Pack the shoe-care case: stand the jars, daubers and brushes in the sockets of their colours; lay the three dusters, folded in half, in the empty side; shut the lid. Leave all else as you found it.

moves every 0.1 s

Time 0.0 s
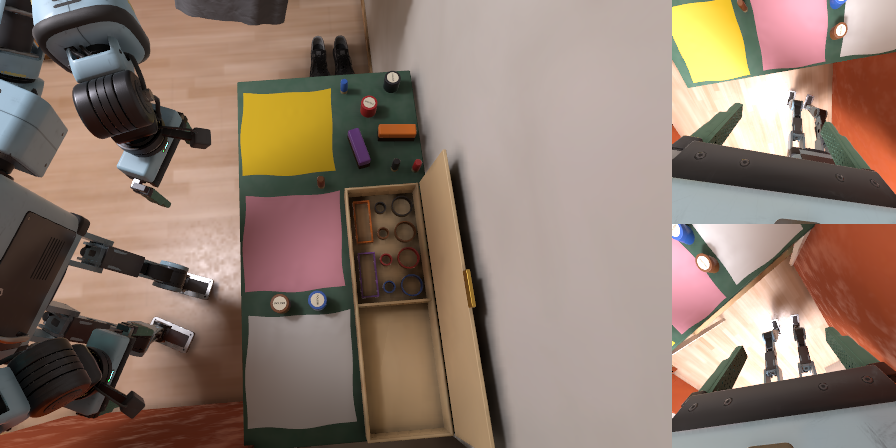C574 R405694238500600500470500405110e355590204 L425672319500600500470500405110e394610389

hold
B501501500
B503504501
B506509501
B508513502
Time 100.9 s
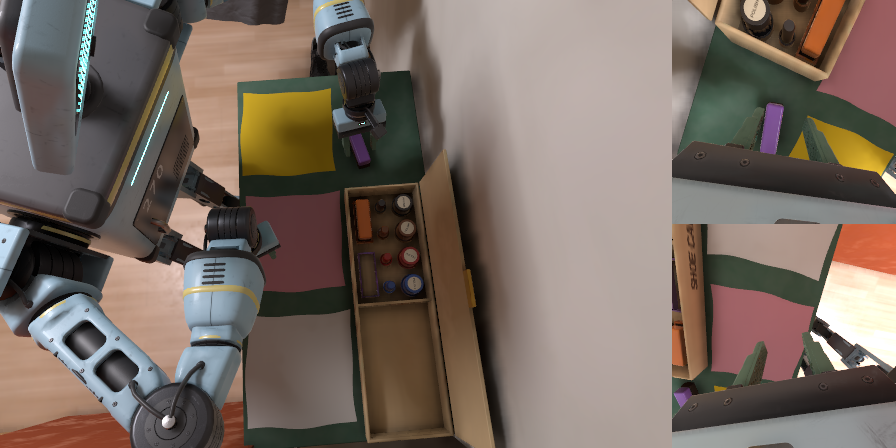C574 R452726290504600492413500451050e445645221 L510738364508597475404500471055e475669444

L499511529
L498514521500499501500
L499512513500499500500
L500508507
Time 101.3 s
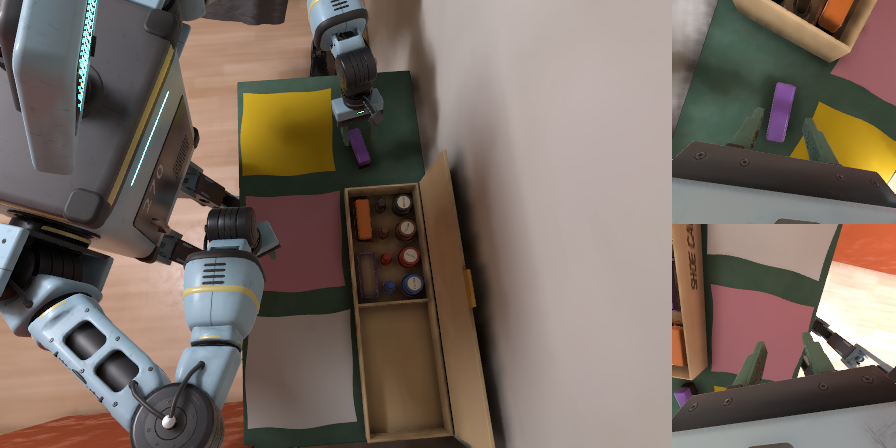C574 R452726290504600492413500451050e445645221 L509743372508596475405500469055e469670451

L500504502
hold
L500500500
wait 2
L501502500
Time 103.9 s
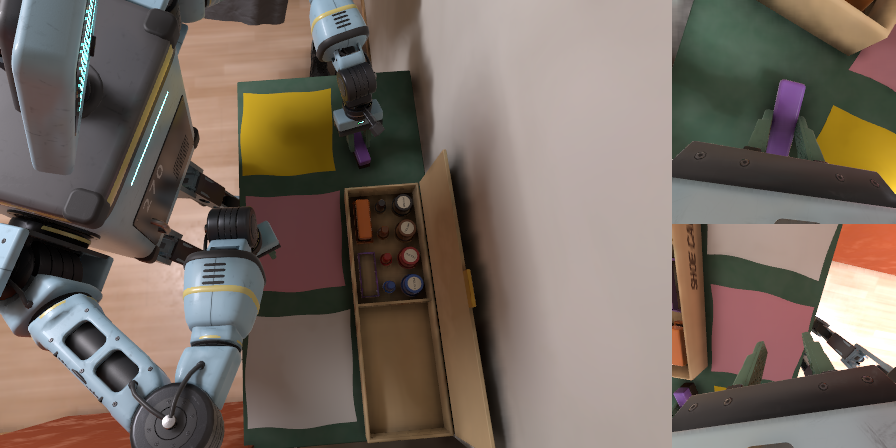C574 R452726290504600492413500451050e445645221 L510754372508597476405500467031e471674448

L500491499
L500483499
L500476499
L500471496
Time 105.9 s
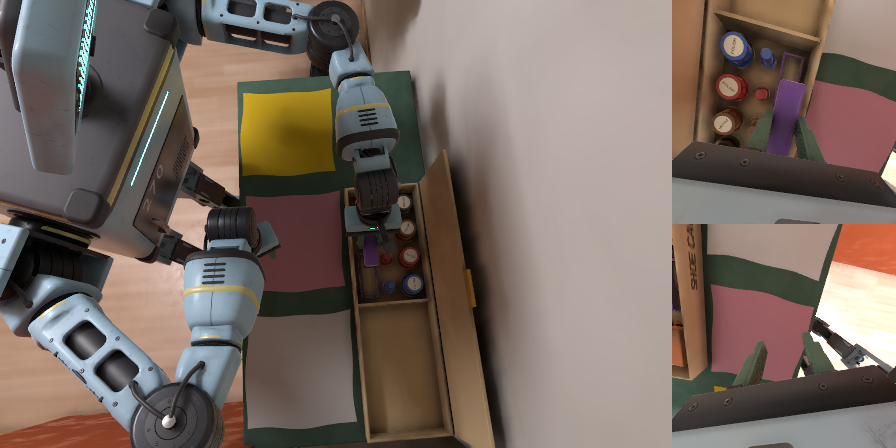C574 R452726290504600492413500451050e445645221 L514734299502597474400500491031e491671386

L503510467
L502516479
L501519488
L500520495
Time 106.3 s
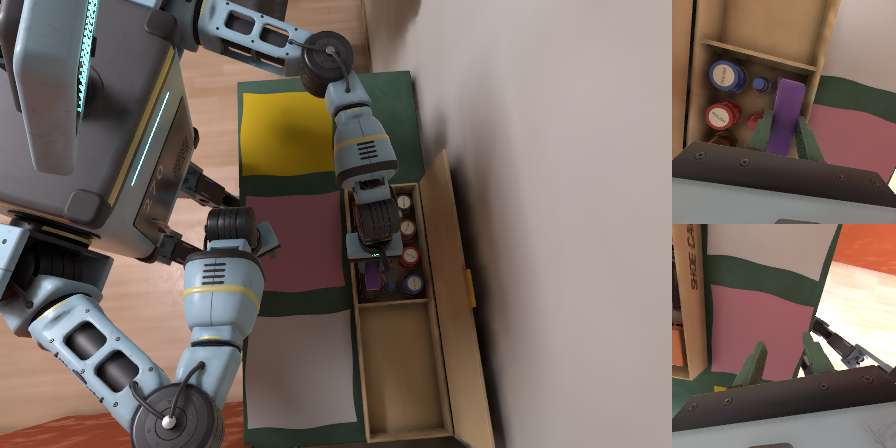C574 R452726290504600492413500451050e445646221 L515740288502597474400500490031e489675374

L500518498
L501513499
L500508500
L500503500
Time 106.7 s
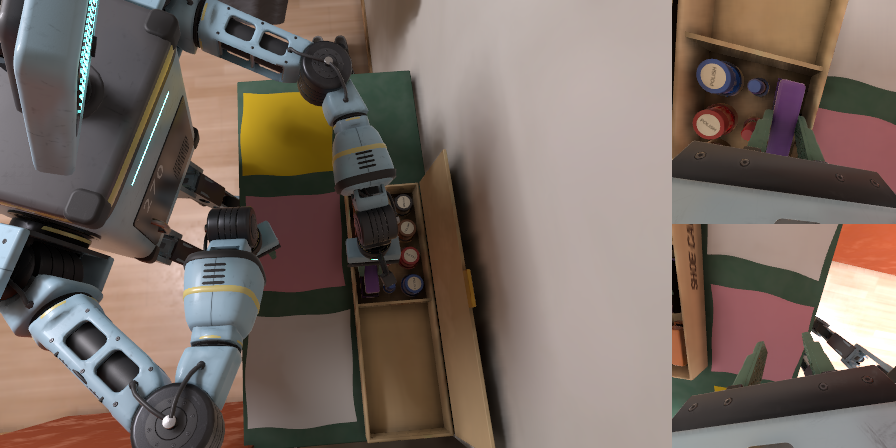C574 R452726290504600492413500451050e445646221 L515747287502597474400500490031e487679372

L500501500
hold
hold
L500501500
L500502500
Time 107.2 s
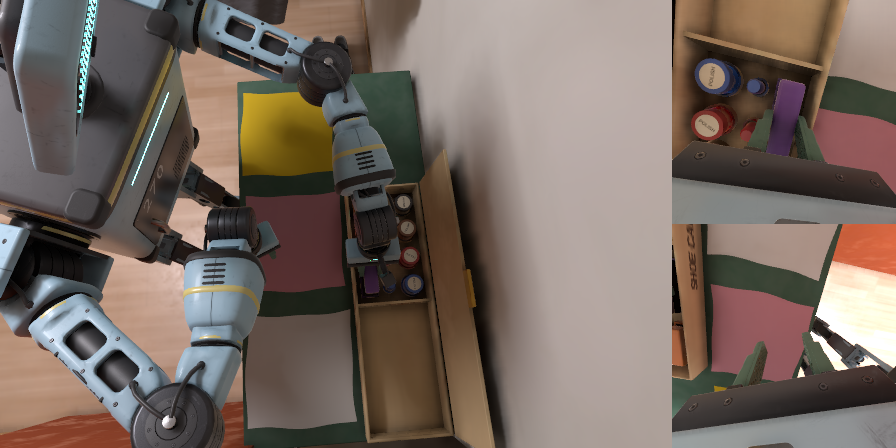C574 R452726290504600492413500451050e445646221 L515747287503597474400500490031e487679372

L499505500
L499506499
L499507499
L500507500
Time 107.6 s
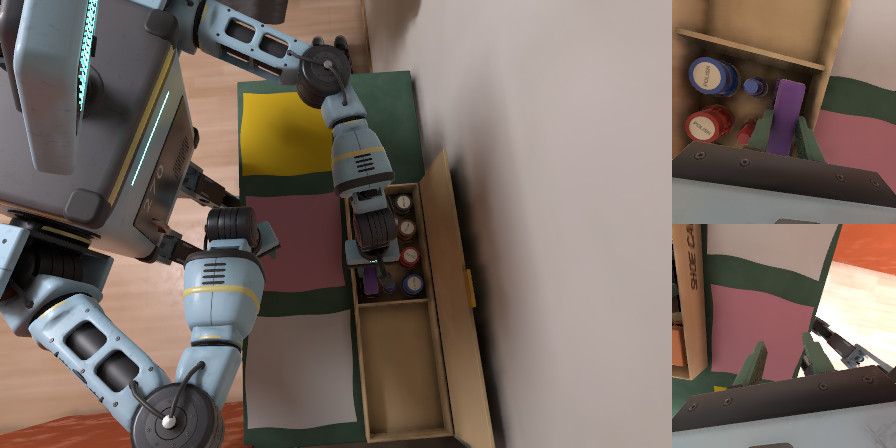C574 R452726290504600492413500451050e445646221 L515749287502597474400500490031e487680372

L500508500
L500507500
L500505500
L500503500
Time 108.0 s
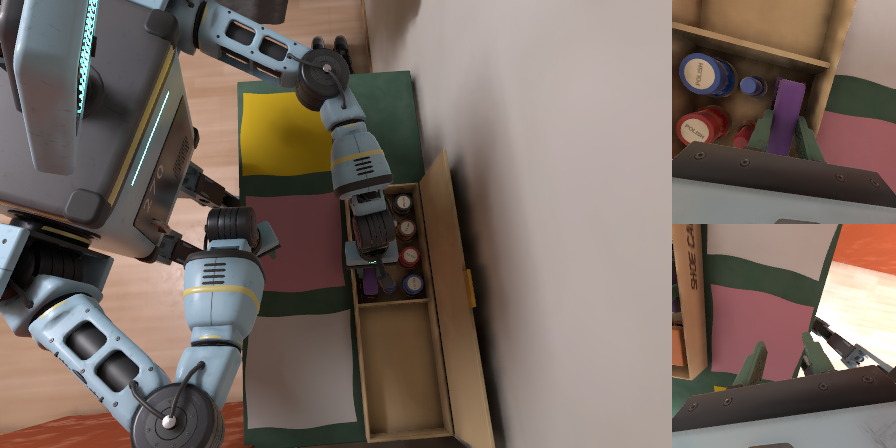C574 R452726290504600492413500451050e445646221 L515752287503597474400500490031e486682371

hold
hold
L500502500500500500510
L500502500500500500507
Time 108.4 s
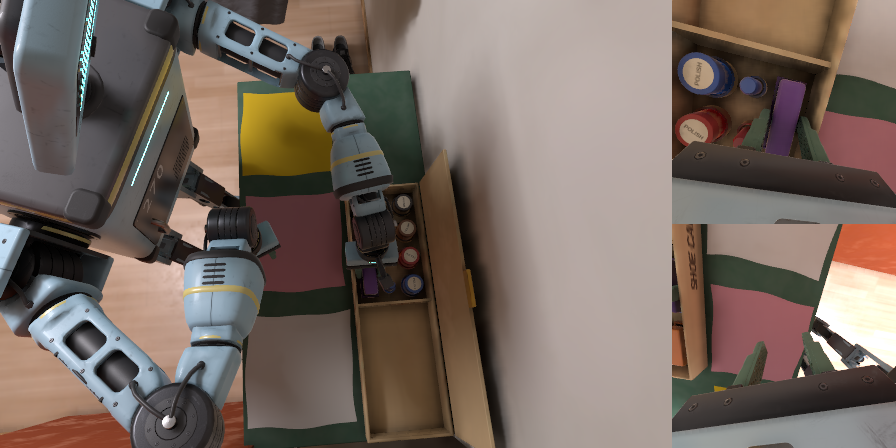C574 R452726290504600492413500451050e445646221 L515753287503597475400500490041e486682371

hold
hold
hold
hold
L500496500
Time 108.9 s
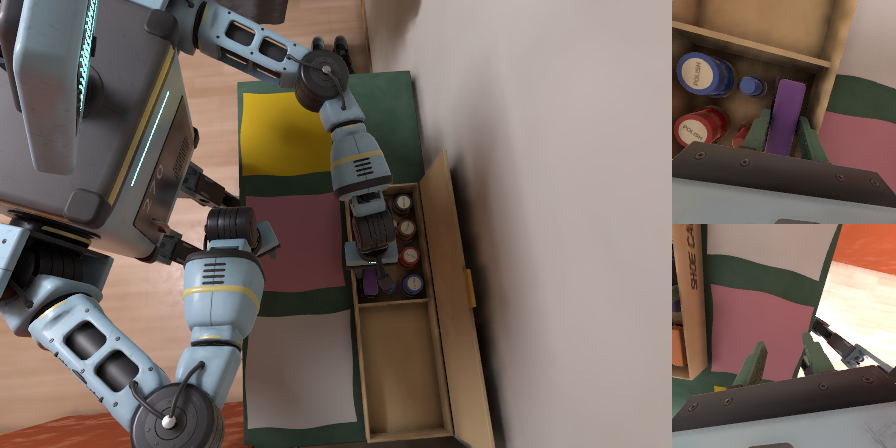C574 R452726290504600492413500451050e445646221 L515753287503597474400500490038e486682371

L500493500
L500487500
L500482501e504487503
L500477502
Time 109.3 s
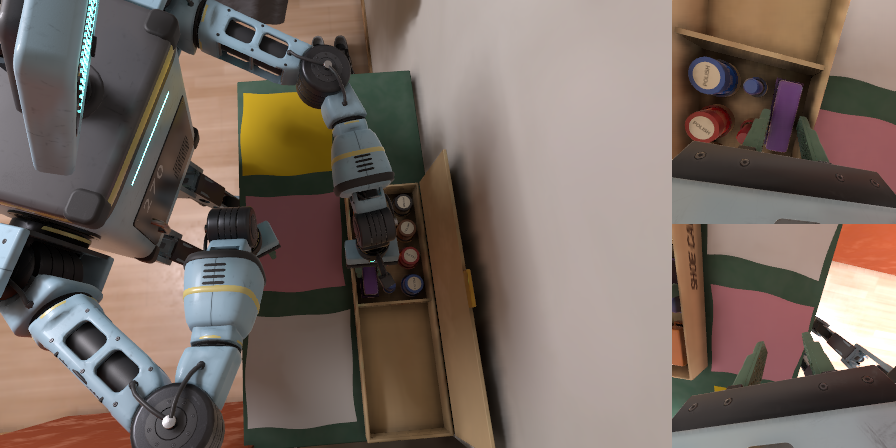C574 R452726290504600492413500451050e445645221 L514748287503597474400500490038e487679372

L499476504
L498475506
L498475507
L498480506
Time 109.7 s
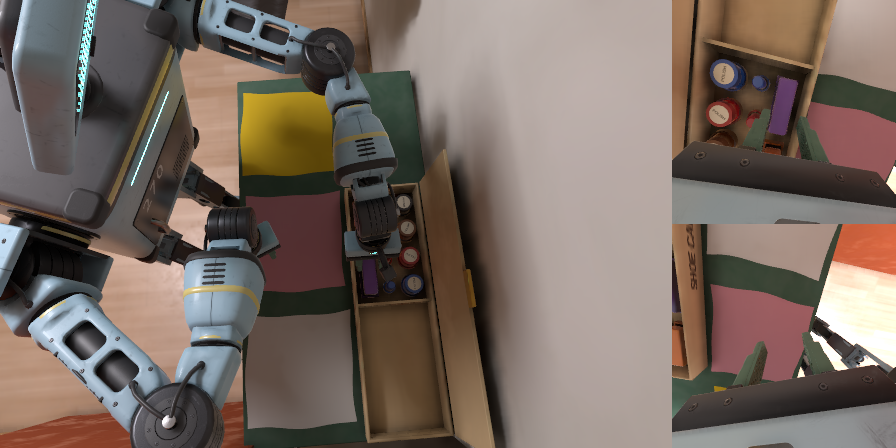C574 R452726290504600492413500451050e445645221 L514737290503597474400500490038e489673376

L498488503
L500494502
hold
hold
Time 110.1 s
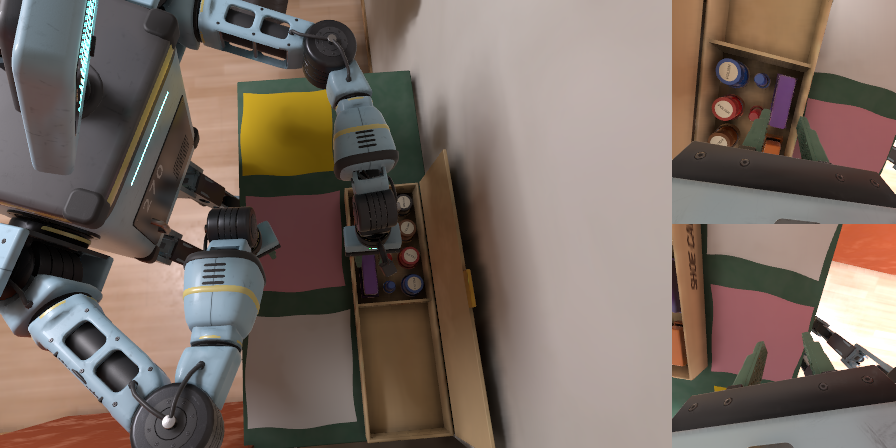C574 R452726290504600492413500451050e445645221 L513733291503597474400500490038e490671378

hold
B500500495
B500498481
B501497466
B501496460
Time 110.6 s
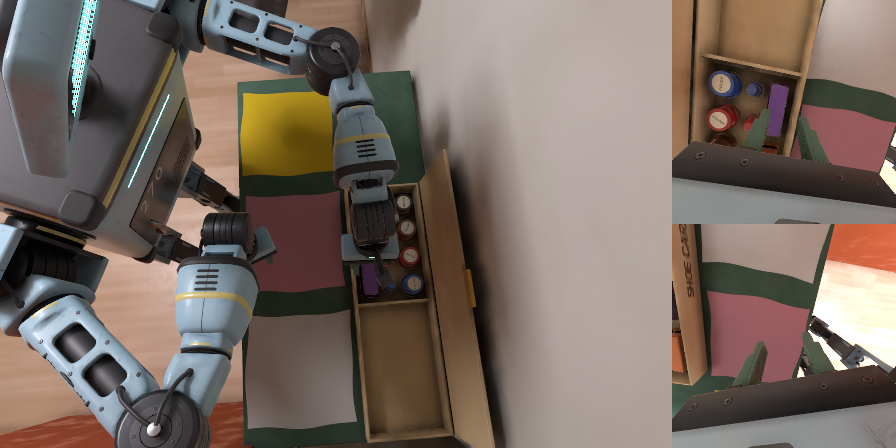C574 R449726286504600492410500456050e439645218 L511733284501597474400500496038e492672372

B501497467
B500498483
hold
hold
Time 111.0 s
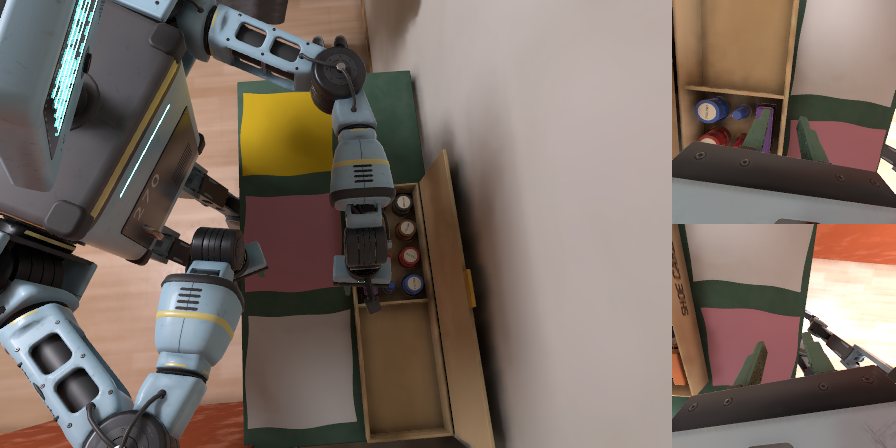C574 R446726281503600492408500462050e431645214 L507733275500597474400500502038e494672364

hold
hold
hold
hold
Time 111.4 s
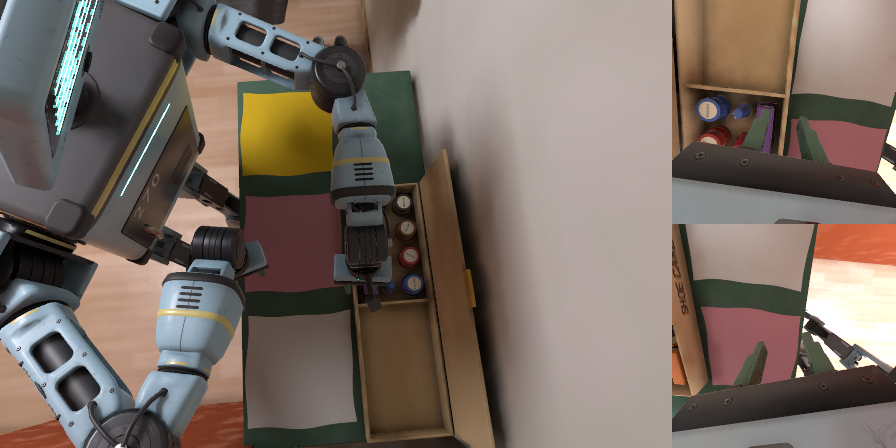C574 R446726281503600492408500461050e431645214 L507733275500597474400500502038e494671364

hold
R501501500500501500500 L499500507501500500500
R503502500501503500497 L498499515502499500500
R505504500501505500500 L498499527504498500500
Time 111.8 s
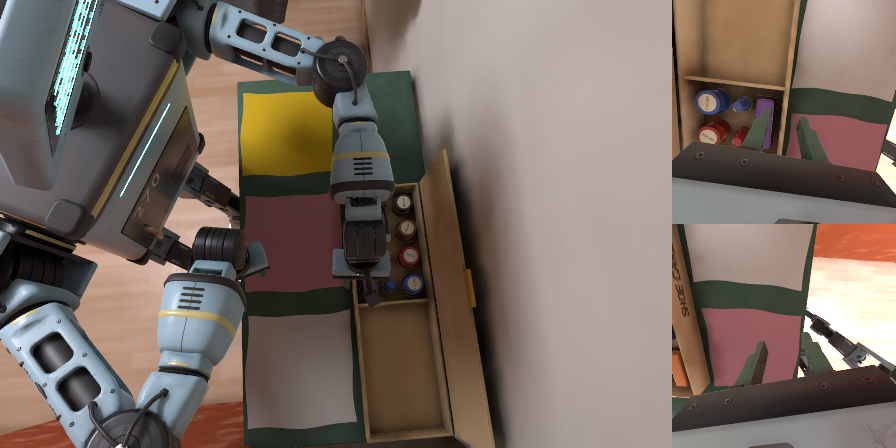C574 R447727281503600493407500464047e431646214 L507733279500597476400500501038e495671367

R508506500502506500500 L497499538506497500503
R509507500502507501500 L496498545508497500500
R509507500502509501500 L495497548508497501500e506490533
R510507500503509500500 L495497549508497501500e505489534
